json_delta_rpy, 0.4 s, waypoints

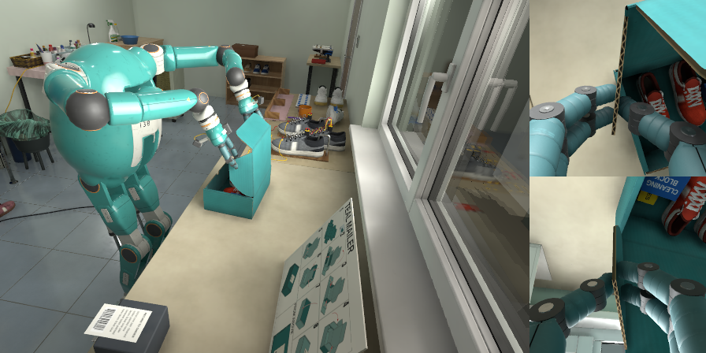R 536 -147 982, 48 13 -87, -33 94 -4, 0, tips 0 -7 145, 12 6 145, -12 8 145. L 535 143 980, 48 -13 -87, -33 -94 -4, 0, tips 0 6 144, 12 -7 146, -12 -8 146. Base. Camera 842 -1039 1476, -19 85 -49, 96 26 6

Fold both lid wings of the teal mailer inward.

{"right": {"position": {"x": -13.1, "y": 17.8, "z": -9.5}, "rotation": {"roll": 3.3, "pitch": -5.2, "yaw": -16.3}, "thumb": {"thumb_x": 0.0, "thumb_y": 18.0, "thumb_z": -11.0}, "index": {"index_x": 0.0, "index_y": -14.6, "index_z": -6.8}, "middle": {"middle_x": 0.0, "middle_y": -11.0, "middle_z": -4.9}}, "left": {"position": {"x": -14.5, "y": -17.6, "z": -9.5}, "rotation": {"roll": -3.0, "pitch": -5.4, "yaw": 16.2}, "thumb": {"thumb_x": 0.0, "thumb_y": -18.8, "thumb_z": -9.9}, "index": {"index_x": 0.0, "index_y": 14.4, "index_z": -7.0}, "middle": {"middle_x": 0.0, "middle_y": 16.8, "middle_z": -7.6}}}
